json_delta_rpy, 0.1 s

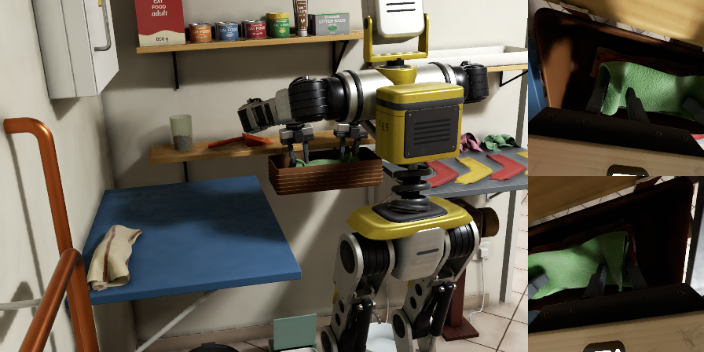R 517 -103 50, 2 10 -99, -16 -98 -10, 36. L 544 68 49, -1 -10 -100, -15 -98 10, 36. Base. Camera -1123 679 588, 91 -26 -31, -29 -96 -5

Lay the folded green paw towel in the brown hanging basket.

{"right": {"position": {"x": -0.4, "y": -1.4, "z": 0.1}, "rotation": {"roll": -0.8, "pitch": -0.2, "yaw": 0.0}, "grip": 0.44}, "left": {"position": {"x": 0.3, "y": 2.0, "z": 0.1}, "rotation": {"roll": 0.3, "pitch": -0.3, "yaw": -0.4}, "grip": 0.43}}
